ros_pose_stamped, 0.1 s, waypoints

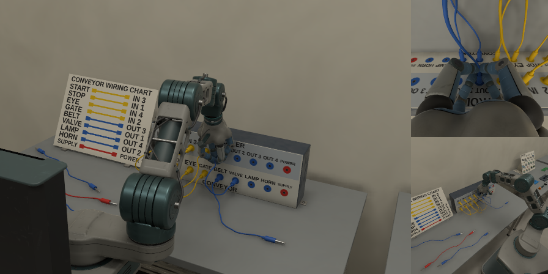R 641 -119 938, 29 -2 -96, 71 67 21, 10, tips 0 -10 154, 11 0 154, 0 19 157, -19 0 158. Base. Camera -749 -604 1625, 86 33 -38, 37 -93 5
pose: {position: {x: 0.6410, y: -0.1188, z: 0.9378}, orientation: {x: 0.402, y: 0.904, z: 0.053, w: 0.137}}
gripper: {position: 0.0101}
thumb: {thumb_x: 0.0000, thumb_y: -0.0102, thumb_z: 0.1541}
index: {index_x: 0.0110, index_y: 0.0000, index_z: 0.1543}
middle: {middle_x: 0.0000, middle_y: 0.0189, middle_z: 0.1573}
ring: {ring_x: -0.0193, ring_y: 0.0000, ring_z: 0.1578}
base: {forward: 0.0000, left: 0.0000, turn_left: 0.000}

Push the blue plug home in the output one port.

pose: {position: {x: 0.6221, y: -0.1177, z: 0.9458}, orientation: {x: 0.402, y: 0.904, z: 0.053, w: 0.138}}
gripper: {position: 0.0184}
thumb: {thumb_x: 0.0000, thumb_y: -0.0227, thumb_z: 0.1561}
index: {index_x: 0.0211, index_y: 0.0000, index_z: 0.1558}
middle: {middle_x: 0.0000, middle_y: 0.0209, middle_z: 0.1559}
ring: {ring_x: -0.0208, ring_y: 0.0000, ring_z: 0.1553}
base: {forward: 0.0006, left: 0.0000, turn_left: 0.000}
